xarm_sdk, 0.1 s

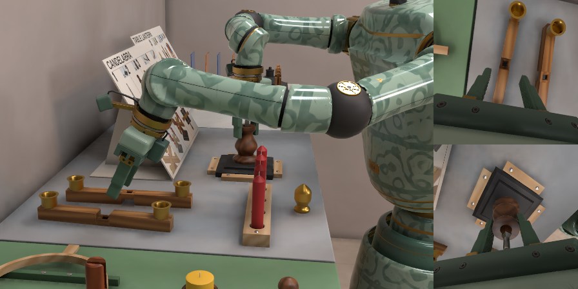R 486 -2 94, 0 1 -100, -87 -50 0, 41. L 768 271 78, 41 -14 -90, -33 -95 0, 52. Base. Camera 732 1191 432, -14 -95 -29, -99 14 1
right.set_servo_cartesian([485.5, -2.3, 94.2, -179.8, 0.3, -59.9])
right.set_gripper_position(316)
left.set_servo_cartesian([768.5, 271.4, 78.4, 179.9, -25.8, -19.0])
left.set_gripper_position(401)
base.move(0.0, 0.0, 0.0)

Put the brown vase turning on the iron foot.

right.set_servo_cartesian([486.2, -2.2, 93.5, -179.7, 0.3, -59.9])
right.set_gripper_position(525)
left.set_servo_cartesian([768.7, 271.4, 78.2, 179.9, -25.8, -19.0])
base.move(0.2, -0.1, 0.0)
